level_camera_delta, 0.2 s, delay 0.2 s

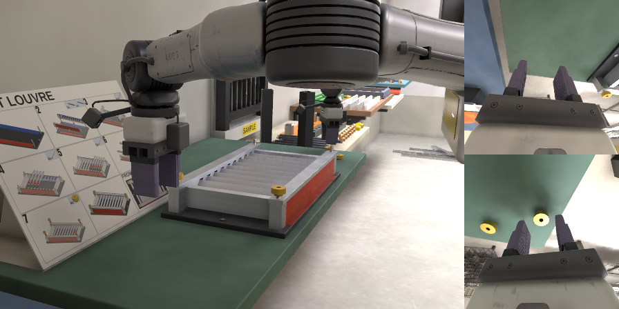R 325 319 1643, 0 100 0, -7 0 100, 45. L -109 215 732, 0 100 0, 40 0 92, 48. Base. Camera 365, 0 23 97, 100 -2 0

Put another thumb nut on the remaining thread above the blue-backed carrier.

R499531500500501500489 L500500500 B500500500
